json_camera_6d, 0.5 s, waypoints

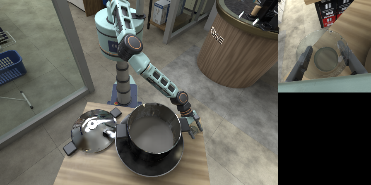R 329 235 820, 47 88 9, -79 46 -41, 63. Camera 815, 5 -60 -80
{"arm": {"position": [0.329, 0.235, 0.820], "rotation": [0.400, -0.125, -0.908, -0.786, 0.462, -0.410], "gripper": 0.063}}

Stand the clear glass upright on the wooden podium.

{"arm": {"position": [0.328, 0.239, 0.827], "rotation": [0.400, -0.125, -0.908, -0.787, 0.461, -0.410], "gripper": 0.053}}
